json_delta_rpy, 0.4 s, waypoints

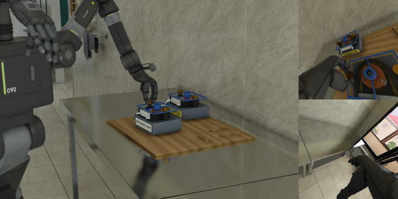R 462 -198 451, 0 0 -100, 100 0 0, 96, tips 15 -12 123, 21 106 124, 4 106 125, -13 107 122, -28 104 102. L 128 614 120, 0 0 -100, 4 -100 0, 18, tips 16 -31 124, 24 -64 125, 6 -63 124, -9 -40 59, -21 -40 54. Camera 1436 -937 616, -63 74 -23, 77 64 -2

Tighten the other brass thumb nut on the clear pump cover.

{"right": {"position": {"x": -1.1, "y": 0.2, "z": 0.5}, "rotation": {"roll": 0.0, "pitch": -0.1, "yaw": 0.0}}, "left": {"position": {"x": -0.6, "y": 1.4, "z": 1.0}, "rotation": {"roll": 0.3, "pitch": -0.4, "yaw": -48.6}, "grip": 0.03, "thumb": {"thumb_x": -1.0, "thumb_y": -12.3, "thumb_z": -3.9}, "index": {"index_x": -1.0, "index_y": 6.5, "index_z": -1.9}, "middle": {"middle_x": -0.1, "middle_y": 4.4, "middle_z": -1.9}, "ring": {"ring_x": -0.8, "ring_y": -1.3, "ring_z": -2.0}, "little": {"little_x": -0.4, "little_y": -1.9, "little_z": -2.2}}}
